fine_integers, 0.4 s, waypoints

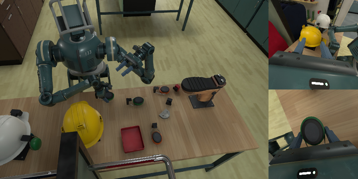R 259 151 55, -2 35 -94, 99 -11 -6, 74. L 340 247 393, 47 -82 -32, -88 -43 -19, 50. Base. Camera 1004 187 1087, -60 13 -79, 16 99 4
25901,15101,5486,-21283,-18839,-3166,7410,33967,24699,39290,18023,-13034,14577,5049,0,0,0

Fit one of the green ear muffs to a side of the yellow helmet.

26749,15296,9311,-24044,-13456,-1175,6414,33968,24697,39288,18023,-13034,14576,5049,2,3,0
